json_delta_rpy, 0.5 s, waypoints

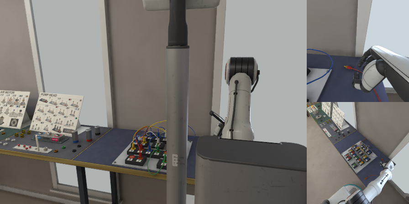R 751 72 887, 17 48 -86, 96 -28 4, 11, tips 25 43 155, 25 90 156, 9 62 105, -14 57 93, -31 56 84. Base. Camera -566 71 1477, 93 26 -26, 27 -96 -2

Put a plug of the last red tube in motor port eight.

{"arm": {"position": {"x": 36.8, "y": 11.2, "z": 6.1}, "rotation": {"roll": -9.7, "pitch": 2.1, "yaw": 9.1}, "thumb": {"thumb_x": 0.1, "thumb_y": 0.1, "thumb_z": 0.1}, "index": {"index_x": 0.1, "index_y": 0.3, "index_z": 0.4}, "middle": {"middle_x": -0.1, "middle_y": 0.1, "middle_z": 0.3}, "little": {"little_x": 0.2, "little_y": 0.0, "little_z": 0.1}}, "base": {"forward": 0.0, "left": -0.1, "turn_left": 0.0}}
